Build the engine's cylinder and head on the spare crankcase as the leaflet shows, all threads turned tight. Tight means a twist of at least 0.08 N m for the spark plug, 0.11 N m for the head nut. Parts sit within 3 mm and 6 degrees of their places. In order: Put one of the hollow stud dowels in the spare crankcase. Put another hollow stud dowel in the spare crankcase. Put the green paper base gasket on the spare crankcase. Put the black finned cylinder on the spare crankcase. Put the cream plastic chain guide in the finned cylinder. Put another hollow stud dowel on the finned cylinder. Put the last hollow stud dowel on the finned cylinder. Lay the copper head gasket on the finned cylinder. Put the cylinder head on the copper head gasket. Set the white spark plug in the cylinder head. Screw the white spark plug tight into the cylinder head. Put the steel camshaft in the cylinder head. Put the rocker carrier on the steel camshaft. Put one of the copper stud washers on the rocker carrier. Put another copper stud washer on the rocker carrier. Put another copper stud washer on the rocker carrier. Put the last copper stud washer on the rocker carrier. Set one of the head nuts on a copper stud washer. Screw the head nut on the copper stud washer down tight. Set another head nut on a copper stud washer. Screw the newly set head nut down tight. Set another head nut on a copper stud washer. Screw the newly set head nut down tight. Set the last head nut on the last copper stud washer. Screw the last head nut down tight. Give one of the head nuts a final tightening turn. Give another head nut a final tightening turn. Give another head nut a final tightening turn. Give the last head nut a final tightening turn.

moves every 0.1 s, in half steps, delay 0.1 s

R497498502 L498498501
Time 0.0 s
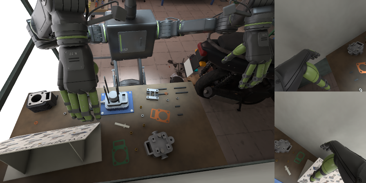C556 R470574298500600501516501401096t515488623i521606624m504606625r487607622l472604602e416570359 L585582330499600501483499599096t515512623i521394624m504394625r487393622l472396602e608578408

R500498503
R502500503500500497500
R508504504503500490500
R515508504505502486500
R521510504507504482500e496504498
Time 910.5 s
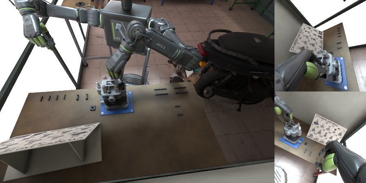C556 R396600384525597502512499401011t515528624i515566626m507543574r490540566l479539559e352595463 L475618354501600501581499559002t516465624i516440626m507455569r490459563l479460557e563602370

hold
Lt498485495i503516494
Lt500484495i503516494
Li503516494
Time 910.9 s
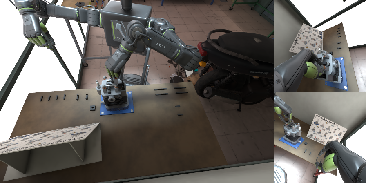C556 R396600384525597502512499401011t515528624i515566626m507543574r490540566l479539559e352595463 L475617355501600501581499559001t512464624i518441626m507455569r490459563l479460557e563602370

Lt502483496
Li501516494
Lt504484497
Lt505484496i499516494
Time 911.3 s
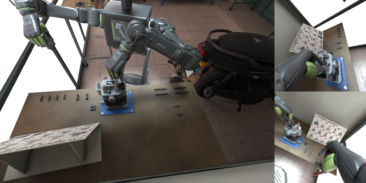C556 R396599384525597502512499401011t515528624i515566626m507543574r490540566l479539559e352595463 L475617355501600501581499559000t508461624i523443626m507455569r490459563l479460557e563602370

Lt497501500i502500500
Lt496503500i504498500
Lt497504500i502497500
Lt502506500i498495500
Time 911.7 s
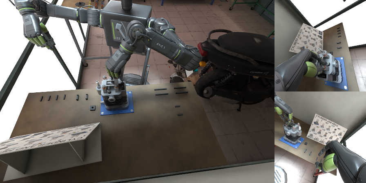C556 R396600384525597502512499401011t515528624i515566626m507543574r490540566l479539559e352595463 L475618355501600501581499559000t504462624i527443626m507455569r490459563l479460557e563602370

Lt508507500i492494500
Lt512506500i489495500
Lt510502500i491499500
Lt506495499i496506499
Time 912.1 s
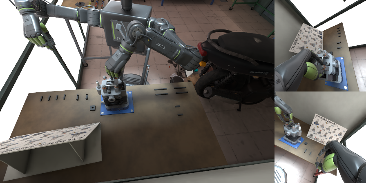C556 R396600384525597502512499401011t515528624i515566626m507543574r490540566l479539559e352595463 L475618355501600501581499559008t513469624i518437626m507455569r490459563l479460557e563602370

Lt502487497i500513497
Lt501483496i503517496
Lt497486496i503516495
Lt497486496
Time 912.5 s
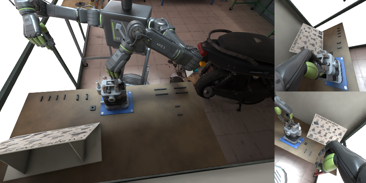C556 R396600384525597502512499401011t515528624i515566626m507543574r490540566l479539559e352595463 L475617354501600501581499559002t516464624i516440626m507455569r490459563l479460557e563602370

Lt497485495i502516494
Li503516494
Lt500484495
Lt501483496
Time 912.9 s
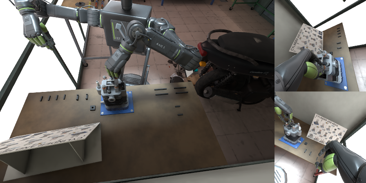C556 R396600384525597502512499401011t515528624i515566626m507543574r490540566l479539559e352595463 L475617355501600501581499559001t512464624i518441626m507455569r490459563l479460557e563602370

Lt502483496i502516494
hold
Lt503483496i500517495
Lt496499500i502503500
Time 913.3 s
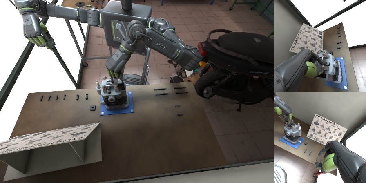C556 R396599384525597502512499401011t515528624i515566626m507543574r490540566l479539559e352595463 L475617355501600501581499559000t509461624i523442626m507455569r490459563l479460557e563602370

Lt495501500i504500500
Lt495502500i504499499
Lt499504500i500497499
Lt506506500i495494500
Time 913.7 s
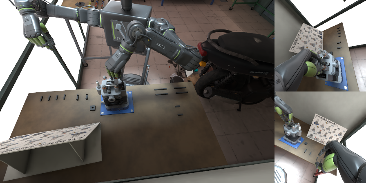C556 R396600384525597502512499401011t515528624i515566626m507543574r490540566l479539559e352595463 L475618354501600501581499559000t503463625i527443626m507455569r490459563l479460557e563602370

Lt511506500i490494500
Lt512504500i490496500
Lt507498499i494502499
Lt503490498i499510498
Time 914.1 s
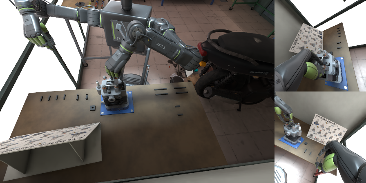C556 R396600384525597502512499401011t515528624i515566626m507543574r490540566l479539559e352595463 L475618355501600501581499559008t515468625i517436626m507455569r490459563l479460557e563602370

Lt501484496i502517496
Lt497485496i502517496
hold
Lt498485495i503516494
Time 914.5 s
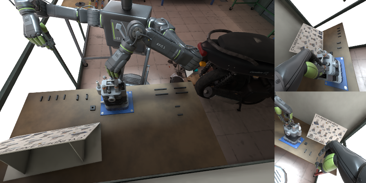C556 R396600384525597502512499401011t515528624i515566626m507543574r490540566l479539559e352595463 L475617355501600501581499559002t515464625i516440626m507455569r490459563l479460557e563602370

hold
Lt500484495i504516494
Lt501483495
Lt501483496
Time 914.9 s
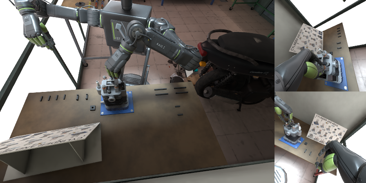C556 R396600384525597502512499401011t515528624i515566626m507543574r490540566l479539559e352595463 L475617355501600501581499559000t511464624i519441626m507455569r490459563l479460557e563602370

Lt503483496i501516494
L503500500
Lt497498500i503503500
Lt496500500i504501500
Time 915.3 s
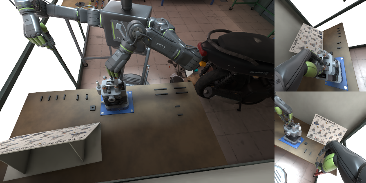C556 R396599384525597502512499401011t515528624i515566626m507543574r490540566l479539559e352595463 L475617355501600501581499559000t508461625i523443626m507455569r490459563l479460557e563602370

Lt494502500i504499500
Lt498503499i502498499
Lt503505500i497495500
Lt509506500i491494500
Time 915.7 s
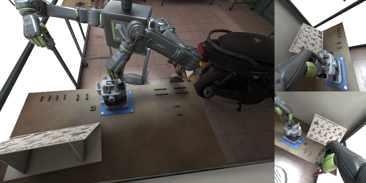C556 R396600384525597502512499401011t515528624i515566626m507543574r490540566l479539559e352595463 L475618354501600501581499559000t504463624i527442626m507455569r490459563l479460557e563603370

Lt512505500i489496500
Lt509501500i492500500
Lt505494498i497507498
Lt502486497i501514497
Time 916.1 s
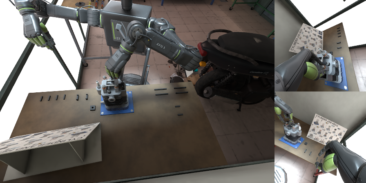C556 R396600384525597502512499401011t515528624i515566626m507543574r490540566l479539559e352595463 L475618355501600501581499559007t516468624i516437626m507455569r490459563l479460557e563603370

Lt501483496i503517496
Lt497485496i503516495
Li503516495
Lt498485495i503516494
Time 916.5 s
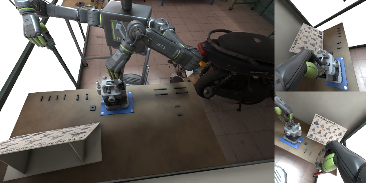C556 R396599384525597502512499401011t515528624i515566626m507543574r490540566l479539559e352595463 L475618355501600501581499559002t514464625i516440626m507455569r490459563l479460557e563602370

Lt500484495i503516494
Li502516494
Lt502483496i501516494
Li501516494
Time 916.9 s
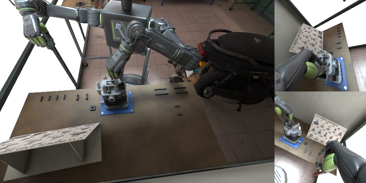C556 R396600384525597502512499401011t515528624i515566626m507543574r490540566l479539559e352595463 L475618355501600501581499559000t510463624i520442626m507455569r490459563l479460557e563603370

Lt504483496i501516495
Li500516495
Lt497499500i503501500
Lt495502500i504499499
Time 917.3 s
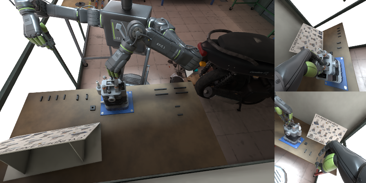C556 R396599384525597502512499401011t515528624i515566626m507543574r490540566l479539559e352595463 L475618355501600501581499559000t507461624i524444626m507455569r490459563l479460557e563602370

Lt496503500i503498499
Lt501505500i499496500
Lt507506500i493494500
Lt511506500i489495500
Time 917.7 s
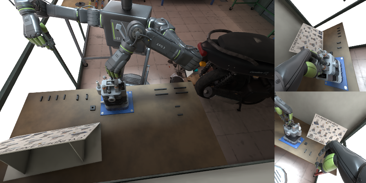C556 R396600384525597502512499401011t515528624i515566626m507543574r490540566l479539559e352595463 L475618354501600501581499559002t505464625i526440626m507455569r490459563l479460557e563603370

Lt511503500i491498500
Lt507497499i496504499
Lt503489497i500512497
Lt501483496i502517496
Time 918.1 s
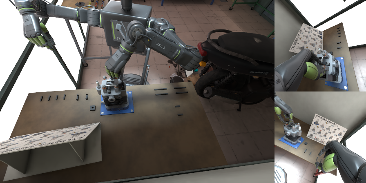C556 R396600384525597502512499401011t515528624i515566626m507543574r490540566l479539559e352595463 L475618355501600501581499559005t517467624i516439625m507455569r490459563l479460557e563603370

Lt497485496i502516496
Li503516495
Lt497485495
hold
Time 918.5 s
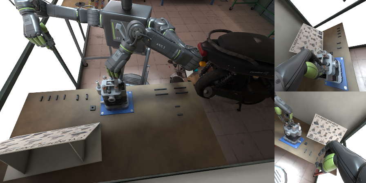C556 R396599384525597502512499401011t515528624i515566626m507543574r490540566l479539559e352595463 L475618355501600501581499559001t514464624i516441626m507455569r490459563l479460557e563602370

Lt500484495i503516494
Lt501483495i503516494
Lt502483496
Lt503483496i501516494
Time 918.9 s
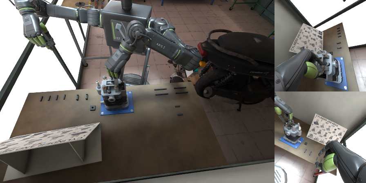C556 R396600384525597502512499401011t515528624i515566626m507543574r490540566l479539559e352595463 L475618355501600501581499559000t510463624i520442626m507455569r490459563l479460557e563602370

Li500516495
Lt497498500i503503500
Lt495501500i504500500
Lt495502500i504499499
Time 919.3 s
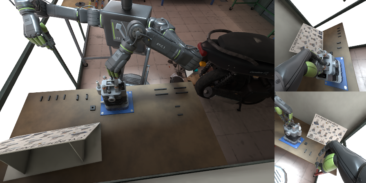C556 R396599384525597502512499401011t515528624i515566626m507543574r490540566l479539559e352595463 L475617355501600501581499559000t507461625i525443626m507455569r490459563l479460557e563602370

Lt499504500i501497499
Lt504506500i495495500
Lt510506500i490494500
Lt511504500i489496500
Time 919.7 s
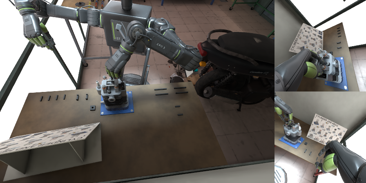C556 R396600384525597502512499401011t515528624i515566626m507543574r490540566l479539559e352595463 L475618354501600501581499559004t507466625i524439626m507455569r490459563l479460557e563603370

Lt508500499i493501499
Lt504492498i498509498
Lt502485497i502515497
Lt501484496i503517496
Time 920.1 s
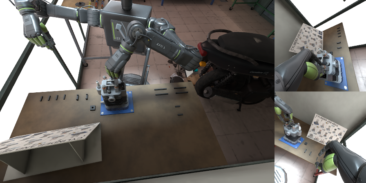C556 R396600384525597502512499401011t515528624i515566626m507543574r490540566l479539559e352595463 L475618354501600501581499559003t516465624i516439625m507455569r490459563l479460557e563603370

Lt498485496
Lt497485495
Li503516494
Lt500484495
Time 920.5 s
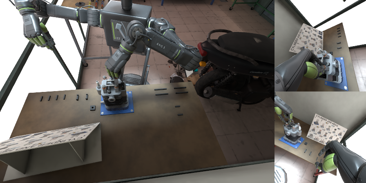C556 R396600384525597502512499401011t515528624i515566626m507543574r490540566l479539559e352595463 L475617355501600501581499559001t513464624i517441626m507455569r490459563l479460557e563602370

Li503516494
Lt502483496i502516494
hold
Lt504484497i500516495
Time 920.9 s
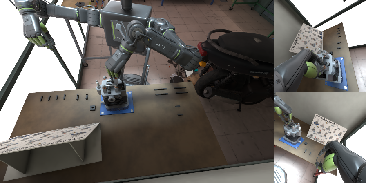C556 R396600384525597502512499401011t515528624i515566626m507543574r490540566l479539559e352595463 L475618355501600501581499559000t509462624i522442626m507455569r490459563l479460557e563602370

L503500500t505484496
Lt497500500i503501500
Lt496503500i504498499
Lt497504500i502497499
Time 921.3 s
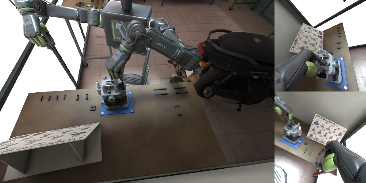C556 R396599384525597502512499401011t515528624i515566626m507543574r490540566l479539559e352595463 L475617355501600501581499559000t505460624i526444626m507455569r490459563l479460557e563602370

Lt502506500i498495500
Lt508507500i492494500
Lt512506500i489495500
Lt510502500i491499500
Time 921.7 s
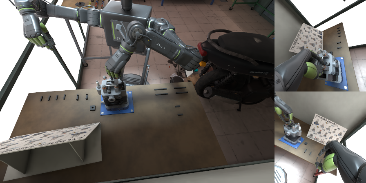C556 R396600384525597502512499401011t515528624i515566626m507543574r490540566l479539559e352595463 L475618354501600501581499559005t509467624i522438626m507455569r490459563l479460557e563603370

Lt505495499i496505499
Lt502487497i500513497
Lt501483496i502517496
Lt498486496
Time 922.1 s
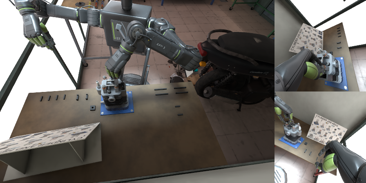C556 R396600384525597502512499401011t515528624i515566626m507543574r490540566l479539559e352595463 L475618354501600501581499559002t516465624i516440625m507455569r490459563l479460557e563603370

Li503516495
Lt497485495
Li504516494
Lt499484495
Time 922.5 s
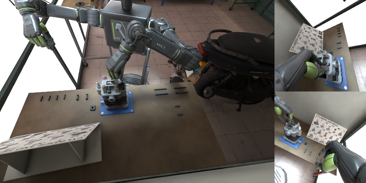C556 R396600384525597502512499401011t515528624i515566626m507543574r490540566l479539559e352595463 L475618355501600501581499559001t513464624i516441626m507455569r490459563l479460557e563602370

Lt501483496i503516494
Lt502483496i502516494
Lt503483496
Li499516494
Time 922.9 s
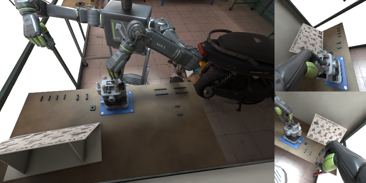C556 R396600384525597502512499401011t515528624i515566626m507543574r490540566l479539559e352595463 L475618355501600501581499559000t509462624i523442626m507455569r490459563l479460557e563602370

Lt497499500i501502500
Lt495502500i503500500
Lt496503500i504499500
Lt500505500i500497499
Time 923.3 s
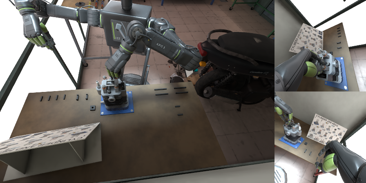C556 R396600384525597502512499401011t515528624i515566626m507543574r490540566l479539559e352595463 L475618354501600501581499559000t504461624i526443626m507455569r490459563l479460557e563602370

Lt506506500i495494500
Lt511506500i490494500
Lt511504500i490496500
Lt507498499i494502499
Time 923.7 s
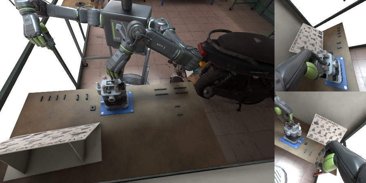C556 R396600384525597502512499401011t515528624i515566626m507543574r490540566l479539559e352595463 L475618355501600501581499559007t512468624i520437626m507455569r490459563l479460557e563603370

Lt503490498i499510498
Lt502484496i502516496
Lt498485496i503517495
Li502516495
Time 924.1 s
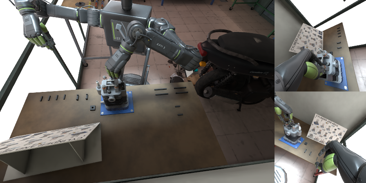C556 R396600384525597502512499401011t515528624i515566626m507543574r490540566l479539559e352595463 L475618354501600501581499559002t516464624i516440626m507455569r490459563l479460557e563603370

Lt497486496i502516495
Lt499485496i502516495
Lt500484495i504516494
Lt501483495
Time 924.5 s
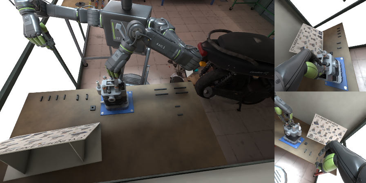C556 R396600384525597502512499401011t515528624i515566626m507543574r490540566l479539559e352595463 L475618355501600501581499559001t512464625i516441626m507455569r490459563l479460557e563602370

Li503516494
Lt502483496i501516494
Li500516495
Lt497498500i502503500
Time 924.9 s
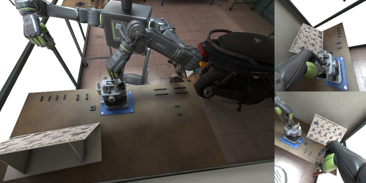C556 R396599384525597502512499401011t515528624i515566626m507543574r490540566l479539559e352595463 L475618355501600501581499559000t509461624i523443626m507455569r490459563l479460557e563602370

Lt496501500i503501500
Lt495502500i504499499
Lt498503500i502498499
Lt503506500i497495500
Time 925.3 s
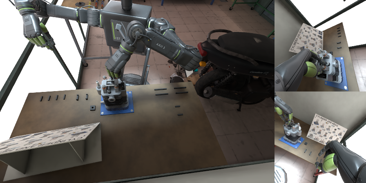C556 R396600384525597502512499401011t515528624i515566626m507543574r490540566l479539559e352595463 L475618354501600501581498559000t503462624i527443626m507455569r490459563l479460557e563603370

L502498503t509507500i491494500
Lt512505500i489495500
Lt509501500i492500500
Lt505493499i497507499
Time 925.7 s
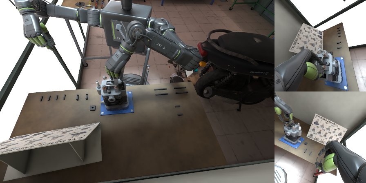C556 R396600384525597502512499401011t515528624i515566626m507543574r490540566l479539559e352595463 L475618355501600501581499559007t512468624i519437626m507455569r490459563l479460557e563603370

Lt502486497i501515497
Lt501483495i503517495
Lt498485496i503516495
hold
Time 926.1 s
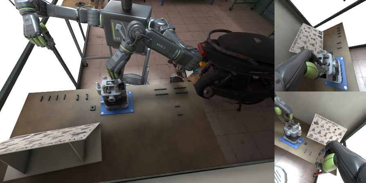C556 R396600384525597502512499401011t515528624i515566626m507543574r490540566l479539559e352595463 L475618354501600501581499559002t516464624i516440626m507455569r490459563l479460557e563603370

Lt498485495i503516494
Lt499484495
Li503516494
Lt502483495i503516494
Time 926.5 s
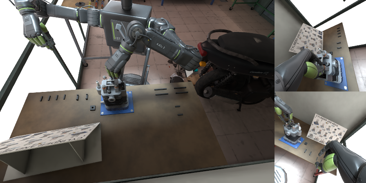C556 R396600384525597502512499401011t515528624i515566626m507543574r490540566l479539559e352595463 L475618355501600501581499559001t511464624i518441626m507455569r490459563l479460557e563603370

Lt502483496i502516495
Li500516495
Lt505484497i499516495
Lt497499500i503502499
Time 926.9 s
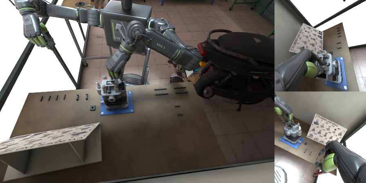C556 R396600384525597502512499401011t515528624i515566626m507543574r490540566l479539559e352595463 L475618355501600501581499559000t508461625i522443626m507455569r490459563l479460557e563603370

Lt495502500i505499499
Li503498499
Lt501505500i499496500
Lt507506500i493494500
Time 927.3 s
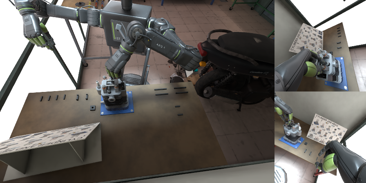C556 R396600384525597502512499401011t515528624i515566626m507543574r490540566l479539559e352595463 L475618354501600501581499559000t503463625i527442625m507455569r490459563l479460557e563603370

Lt511506500i489495500
Lt511503500i491498500
Lt507497499i496504500
Lt503489497i500512498
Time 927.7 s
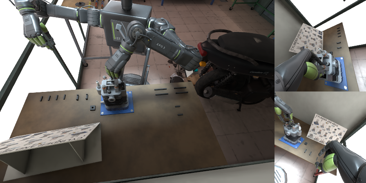C556 R396600384525597502512499401011t515528624i515566626m507543574r490540566l479539559e352595463 L475618355501600501581499559007t515468625i516437626m507455569r490459563l479460557e563603370

Lt501483496i502517496
Lt497485496i502516495
Li503516495
Lt497485495i503516494
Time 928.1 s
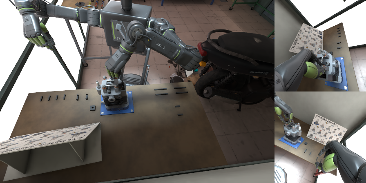C556 R396600384525597502512499401011t515528624i515566626m507543574r490540566l479539559e352595463 L475618355501600501581499559002t515464625i516440626m507455569r490459563l479460557e563603370

Li503516494
Lt500484495i503516494
Lt501483495
Lt502483496i503516495
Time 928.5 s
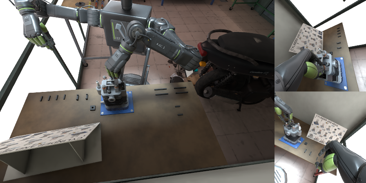C556 R396600384525597502512499401011t515528624i515566626m507543574r490540566l479539559e352595463 L475618355501600501581499559000t511464624i518441626m507455569r490459563l479460557e563603370

Lt503483496
Lt503483496i500517494
Lt496498500i502503499
Lt495501500i504500499
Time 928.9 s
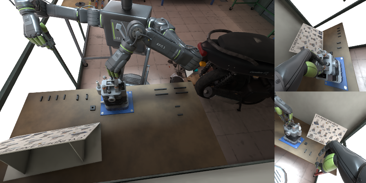C556 R396599384525597502512499401011t515528624i515566626m507543574r490540566l479539559e352595463 L475618355501600501581499559000t508461625i523443626m507455569r490459563l479460557e563603370

Lt495502499i505499499
Lt499503500i501497500
Lt505506500i496495500
Lt510506500i490494500
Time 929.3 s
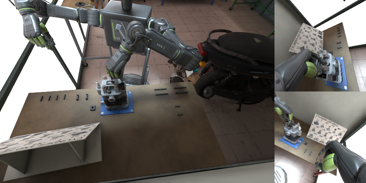C556 R396600384525597502512499401011t515528624i515566626m507543574r490540566l479539559e352595463 L475618354501600501581499559000t504464624i527441626m507455569r490459563l479460557e563603370

Lt512505500i490496500
Lt508500499i493501499
Lt504492498i498509498
Lt501485497i501516497
